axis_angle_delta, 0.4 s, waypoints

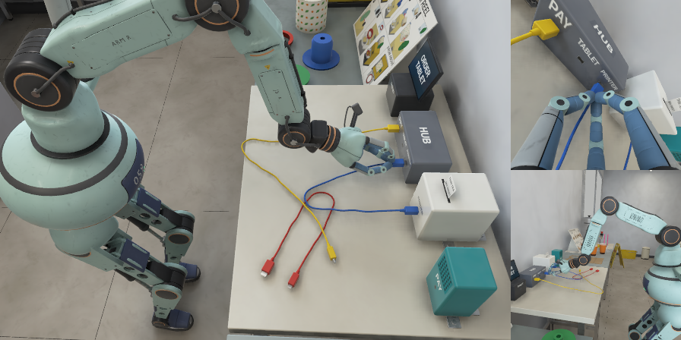R 677 28 55, 90 0 -44, 17 -93 34, 1, tips 0 -9 146, 5 3 145, -8 6 146. Base. Camera 434 -619 812, -8 63 -78, 100 5 -5

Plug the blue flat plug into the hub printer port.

position: 1.8 0.1 0.2; rotation: -0.01 -0.87 0.50 0.2; gripper: 0.0; thumb: 0.0 0.4 -0.2; index: -0.2 -0.1 -0.1; middle: 0.5 -0.4 -0.3
base: 0.0 0.0 0.0
